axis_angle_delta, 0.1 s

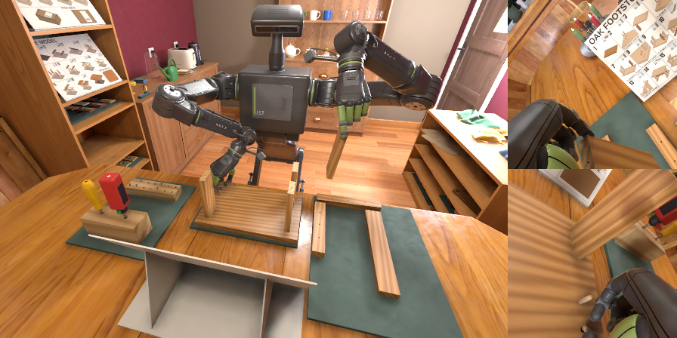R 359 -138 812, 1 -20 -98, 87 -48 10, 5, tips 18 32 107, 19 60 108, 7 44 66, -10 41 58, -22 41 52. L 427 247 1130, -1 14 -99, -100 0 1, 37, tips 14 -10 125, 15 -82 125, 6 -44 67, -10 -41 59, -22 -41 53. Base. Camera 1055 164 1397, -81 -20 -56, -24 97 0

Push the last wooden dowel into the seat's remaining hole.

right position: 0.0 0.0 0.1; gripper: 0.5; thumb: 0.0 0.0 0.0; index: 0.0 0.2 0.0; middle: -0.1 -0.1 0.6; ring: 0.0 -0.1 0.5; little: 0.1 -0.1 0.4
left position: 0.0 0.0 0.0; rotation: -0.89 -0.14 -0.43 0.1; gripper: 2.2; thumb: 0.0 -0.6 0.0; index: 0.0 0.6 0.0; middle: 0.0 0.0 0.0; ring: 0.0 0.0 0.0; little: 0.0 0.0 0.0
base: 0.0 0.0 0.0
